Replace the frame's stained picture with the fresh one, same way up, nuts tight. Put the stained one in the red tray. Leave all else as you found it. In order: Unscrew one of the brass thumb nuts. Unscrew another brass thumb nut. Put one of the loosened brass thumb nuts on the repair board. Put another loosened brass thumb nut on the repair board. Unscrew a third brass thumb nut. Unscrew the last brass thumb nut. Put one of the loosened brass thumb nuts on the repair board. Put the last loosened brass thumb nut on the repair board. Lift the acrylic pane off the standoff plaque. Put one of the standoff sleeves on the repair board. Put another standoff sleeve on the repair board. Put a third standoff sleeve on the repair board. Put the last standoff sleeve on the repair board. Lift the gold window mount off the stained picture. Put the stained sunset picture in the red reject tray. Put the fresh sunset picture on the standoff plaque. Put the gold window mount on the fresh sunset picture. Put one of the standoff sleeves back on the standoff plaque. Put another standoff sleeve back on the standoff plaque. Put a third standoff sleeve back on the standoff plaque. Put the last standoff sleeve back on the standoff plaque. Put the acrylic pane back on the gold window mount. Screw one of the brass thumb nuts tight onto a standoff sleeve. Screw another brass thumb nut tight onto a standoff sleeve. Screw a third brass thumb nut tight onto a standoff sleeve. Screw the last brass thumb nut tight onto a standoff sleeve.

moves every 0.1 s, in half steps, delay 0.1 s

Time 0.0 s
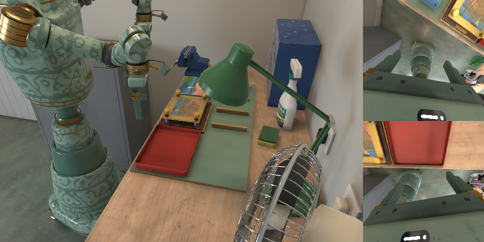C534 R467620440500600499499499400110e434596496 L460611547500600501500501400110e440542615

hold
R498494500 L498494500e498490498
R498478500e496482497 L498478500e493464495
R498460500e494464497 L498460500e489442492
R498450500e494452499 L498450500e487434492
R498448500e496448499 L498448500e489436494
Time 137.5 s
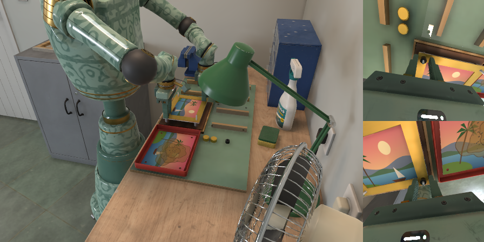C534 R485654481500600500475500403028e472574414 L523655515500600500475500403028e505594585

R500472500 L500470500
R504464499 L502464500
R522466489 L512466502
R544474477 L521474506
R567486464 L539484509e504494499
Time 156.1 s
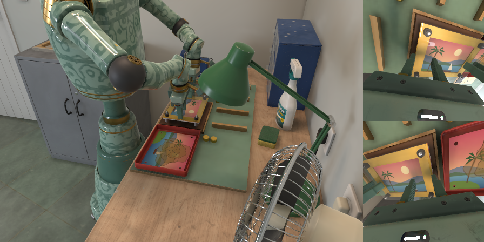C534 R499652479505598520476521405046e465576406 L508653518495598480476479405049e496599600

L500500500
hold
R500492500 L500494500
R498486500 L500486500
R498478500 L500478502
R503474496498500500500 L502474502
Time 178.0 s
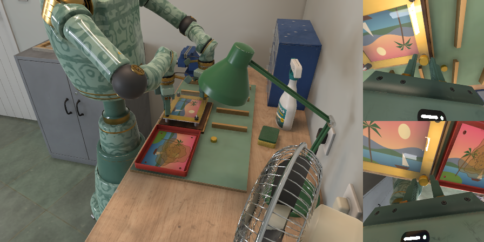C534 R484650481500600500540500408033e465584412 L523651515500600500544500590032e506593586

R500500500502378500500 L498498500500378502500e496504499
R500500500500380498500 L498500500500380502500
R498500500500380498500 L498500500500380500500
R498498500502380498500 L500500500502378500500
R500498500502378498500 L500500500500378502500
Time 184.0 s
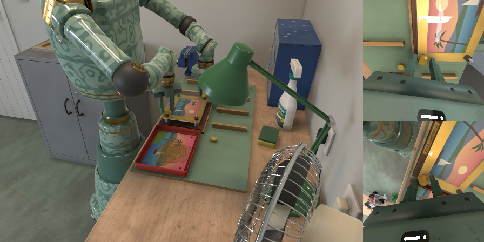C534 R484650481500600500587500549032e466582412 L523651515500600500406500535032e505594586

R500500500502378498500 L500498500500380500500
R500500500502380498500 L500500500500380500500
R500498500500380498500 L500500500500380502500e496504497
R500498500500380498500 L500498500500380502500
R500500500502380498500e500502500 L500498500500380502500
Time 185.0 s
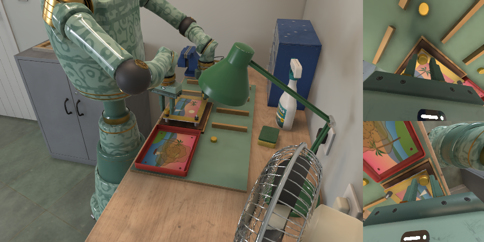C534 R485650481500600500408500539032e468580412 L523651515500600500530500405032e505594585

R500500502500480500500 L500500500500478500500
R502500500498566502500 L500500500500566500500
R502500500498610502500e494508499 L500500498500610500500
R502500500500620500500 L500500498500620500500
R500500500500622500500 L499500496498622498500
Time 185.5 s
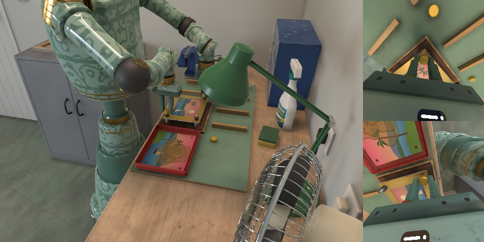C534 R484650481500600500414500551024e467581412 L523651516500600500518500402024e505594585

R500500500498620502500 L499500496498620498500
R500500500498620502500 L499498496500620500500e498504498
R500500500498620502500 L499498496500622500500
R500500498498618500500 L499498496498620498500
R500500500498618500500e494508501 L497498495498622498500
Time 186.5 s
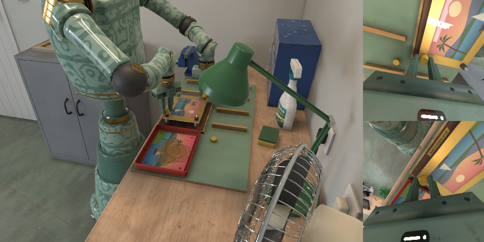C534 R484650481501600501587499549024e466582411 L523651516500600501406500533024e505593586

R500500502497618504500 L496498497498622498500
R500500502497618504500e499508504 L496498499498620498500
R500500502498618502500 L496498499498620500500
R500500502500620502500 L496498499498622500500
R500500502500618502500 L496498499498622500500
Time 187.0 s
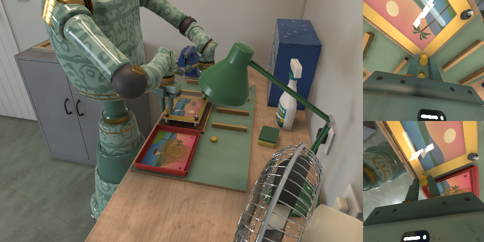C534 R484650481500600500577500436024e465584412 L524651515500600500497500600024e506594586

R500500502500620502500 L496498499500622500500
R500500502500612502500e496508501 L498498500500614500500
R500500502500570502500 L500498500498574500500
R498500502500526500500
hold
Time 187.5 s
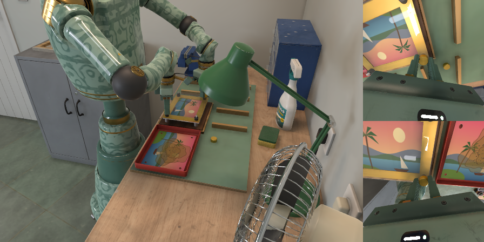C534 R485650481500600500505500400023e465585412 L523651515500600500574500568023e506593586

L498500500500502500500
R498500502500508500500 L498500500500508500500
R498500502500538500500 L498500500500536500500
R500500502500570502500 L500500500500568498500
R500500502500584502500 L500500500500586498500e496504499
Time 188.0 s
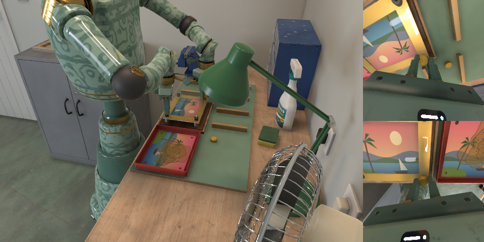C534 R485650481500600500485500401023e465585412 L523651515500600500584500554023e506593586

R500500502500582500500 L500498500500582500500
R500500502500554500500 L498498500500552500500
hold
hold
L500500502500502500500
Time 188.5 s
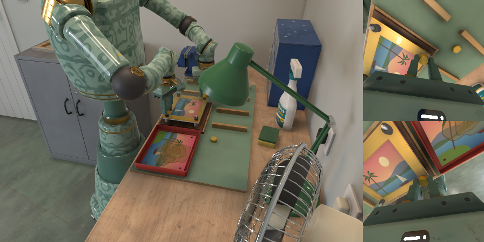C534 R485650481500600500443500418024e465585412 L523651515500600500599500510024e506593585

hold
hold
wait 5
R499500504500500500512 L499500504500500500512
hold
hold
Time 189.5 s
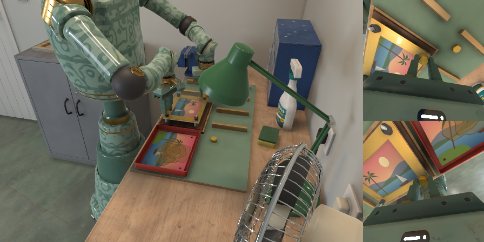C534 R485650481500600500442500418036e465585412 L523651516500600500600500509036e506593586

R500498500
R498492498500494500500 L500492498500494500500
R500482498500482500500 L500482498500482500500
R511476494502466498500 L506474503500460500500
R532476481502446498500 L519474509500434502500
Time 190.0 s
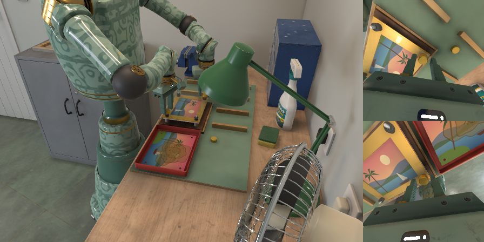C534 R485649481500600500447500415036e466584412 L524650516500600500599500515036e506593586

R554482466500432500497e496484485 L532482515500414502497
R572492455500422500500 L543492519500406500500
R579498450502418498500 L551498523500406500500
R582500449502416498500 L553498523500406500500
R584500447500416498500 L551498523500406500500e503496505
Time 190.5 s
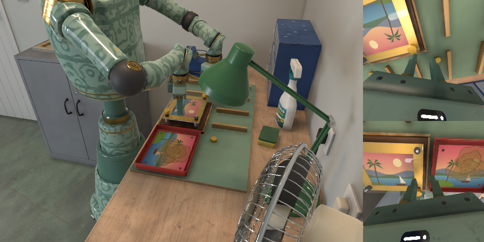C534 R502645471500600501515501401033e465579408 L534646520500600500554500584033e509588588

R584498447501416496500 L549500522500406500500
R586500447501416496500 L545508522500406500500
R584500449500416498500 L538514516500406500500
R572518455500412498500 L524528512500406500500
R550548468501408496500 L513542506500404500500
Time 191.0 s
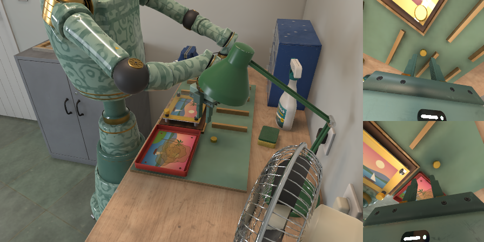C534 R524645456499600501580501440033e469579412 L546648526500600500469500595033e509588588

R527562482501418496500 L504546503500412500500
R509556493501440496500 L500542500500426500500
R500538500499464496500 L498530502500450500500
R497516504498484498500 L500512500500478500500
hold
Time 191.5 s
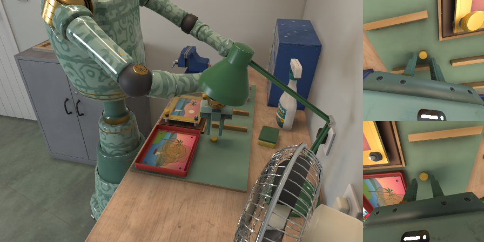C534 R529657453500600500600500490033e468585417 L547658526500600500419500559033e507591586

hold
R500500500
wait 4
L498498500
hold
L498498500
hold
hold
R498510500 L498510500
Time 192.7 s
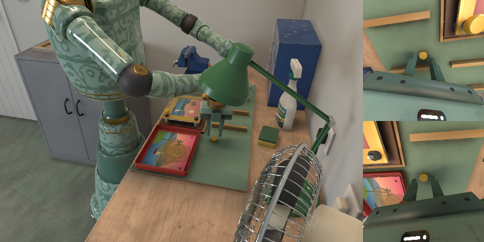C534 R529658453500600500600500492033e468585417 L547658526500600500418500557033e507591585

R498520500 L498520500
R498526500 L498526500
R500526500 L500526500
R500520502 L500520500
R500512500 L500512500
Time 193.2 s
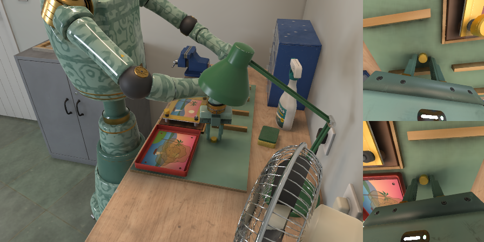C534 R529663453500600500600500492033e468588419 L547664526500600500418500557033e506593584

L500506500
R498502500
hold
hold
R500500500500500500480 L498500500500498500480
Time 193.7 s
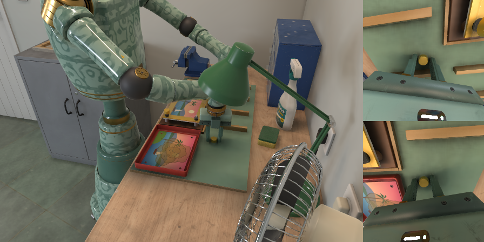C534 R529665453500600500600500492033e468589420 L547665526500600500418500557033e506594583

hold
hold
hold
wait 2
R498476500500460500500 L500472502500474500500
R498452500500418498500 L498442502500444500500
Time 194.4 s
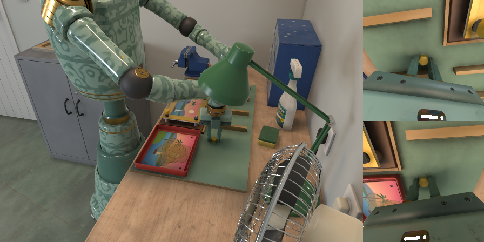C534 R529665453500600500600500495024e468589420 L547665526500600500416500555024e506594583

R500436500502396498500 L492416499500418500500
R497434504502388500500 L480408499500398502500
R495438507500384498500 L450430498500388502500
R489448514500384498500 L420462495500386502500
R480462523500384500500 L398484493500388502500
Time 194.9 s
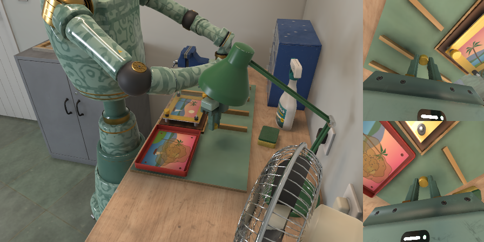C534 R529649454501600500558500582024e468582414 L540646526501600500404501472024e509588590

R474474532500384500500 L388494493499390504500
R466486543502382498500 L386500493499392504500
R461494550502382498500 L386500493499392504500e487514508
R459498552502384498500 L386500493499392504500
R459502552502386500500 L390502492500396502500
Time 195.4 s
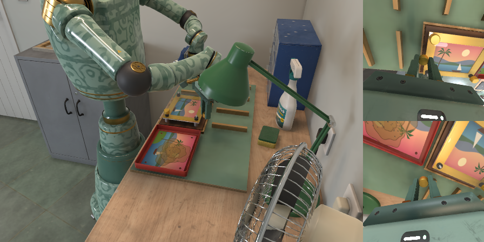C534 R519644466501600500445500583024e468583414 L508645524501600500483500401024e505590596

R466508543500392500500 L412508493500410502500
R477514531500406500500 L440514496500430502500
R487516518502444500500 L470514497500460502500
R495512505 L488510498500486502500
R500504500500498500500 L498506500
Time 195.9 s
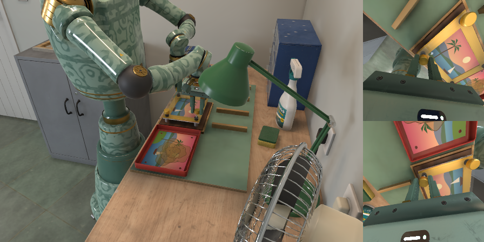C534 R514647473500600500405500532024e468586417 L494648523500600500534500406024e504593595

L500502500500500500500
hold
hold
R500502498 L500500502
R500508498 L499502504
R498510498 L500504502
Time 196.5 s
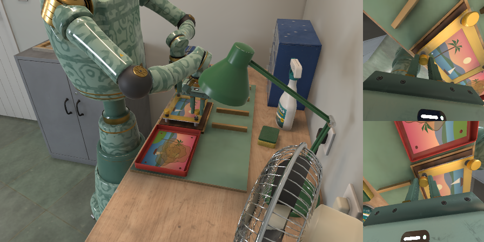C534 R514648473500600500405500532024e468587418 L494649523500600500534500406024e503593595

R498508500 L500506502
R496504499 L502506500
R494502499 L504504501
R495502503 L502500498
R497504506 L503500494
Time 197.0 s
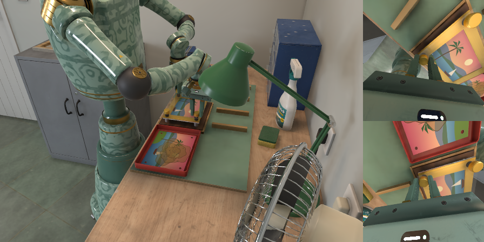C534 R514649473500600500405500532024e467588417 L494650523499600500534500406024e503594595

R500504502 L501502496
R502504500 L500502498
R500502500
hold
hold
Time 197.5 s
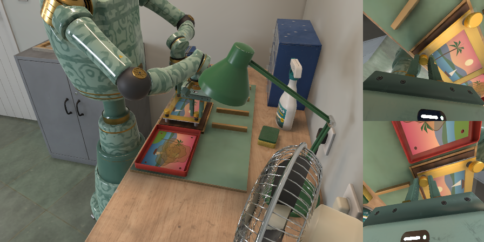C534 R514650473500600500405500532024e467588418 L494650523500600500535501406023e503594595

R500502500500548500500 L500502498498548498500e496506501
R500502500500598500500 L498502498498596498500
R500502500500618502500 L498502498498616500500
R500502498500620502500 L498502498500620500500
R500502498500620502500 L498502500500618500500
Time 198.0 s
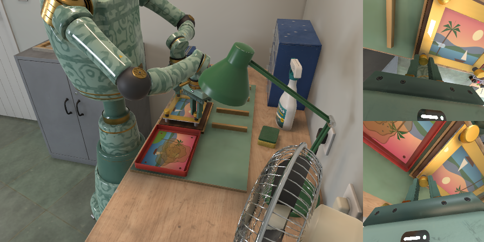C534 R513650473500600500446500584024e467588417 L494650523500600500469500405023e503594595

R500502498500620502500 L498502500500618500500e498502502
R500502498500620502500 L498502500500620500500
R499502496499622504500 L496502499500620500500
R499502496499620504500 L498502500500618498500
R499502496497620504500 L498502500500618498500
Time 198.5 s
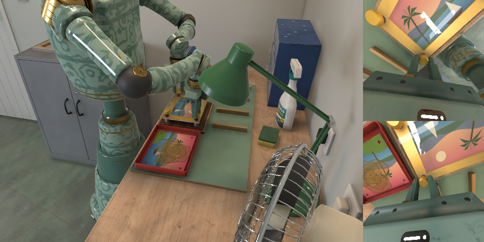C534 R513650474500600501551499586024e467587417 L494650523500600500401500483023e504593595

R499502496498620502500 L498502502500618498500
R499502496498622502500 L498502502500620498500e499500504
R497502495497622504500 L498502502500620498500
R497502495497620504500 L498502502500620498500
R497502495497620506500e502502502 L498502502500618500500
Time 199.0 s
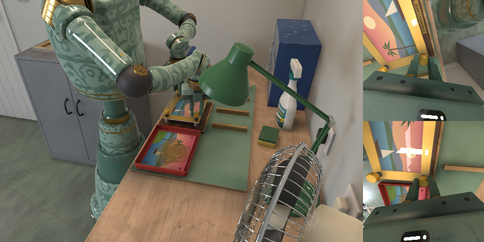C534 R514650474502600501598499483024e468586416 L494650523500600500449500586023e505591594

R496502497497620506500 L500502502500618500500
R496502497497620504500 L500502502498618498500
R494502497499620504500 L500502502498618498500
R494502497499620504500 L500502502500620498500e498500502
R494502499499620504500 L500502502500620500500
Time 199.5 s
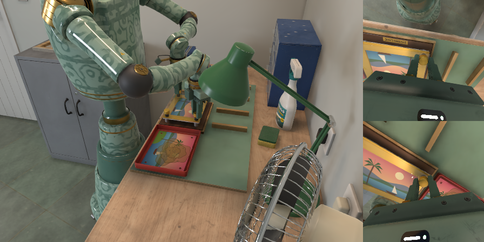C534 R514650474502600500539500408024e468585417 L494650523500600500542500591023e506590595

R496502499499622504500 L500502500500620498500
R496502499499620504500 L500502500500618498500
R496502499501620504500e498504500 L500502500500618498500
R496502499501620504500 L500502500500618498500
R498502500500620502500 L500502500500618500500
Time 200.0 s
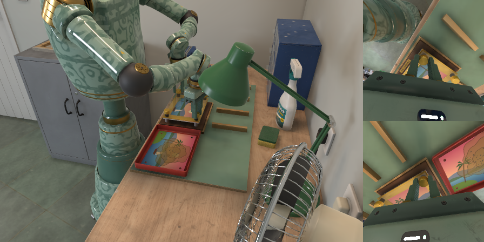C534 R514650473501600500436500423024e469585417 L494650523500600500600500505023e507589594

R498500500500614502500 L500502498500612500500e500500500
R498500502500572502500 L500502498500572498500
hold
R498500502500504502500
L500502500498502500500
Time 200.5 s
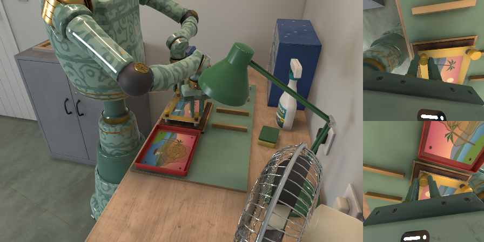C534 R514650473501600500402501478024e469584416 L494650523500600501583500444023e507588594

hold
hold
R500502500500450500510 L500502500500450500510
R500502500500400500509 L502502500500400500509
R500500500500380500500 L502502500500380500500
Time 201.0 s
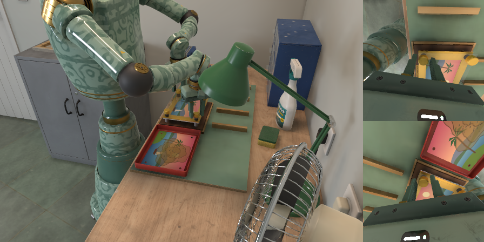C534 R514651473501600500416501446033e469584417 L494651523500600500597500475032e507588594

R500498502500378500500 L500498502500380500500e493508505
R498498500500380498500 L498498502500380500500
R498500500502380498500 L498500500500378500500
R498500500502380498500 L498500500500378500500
R498500500500378498500 L498500500500380500500
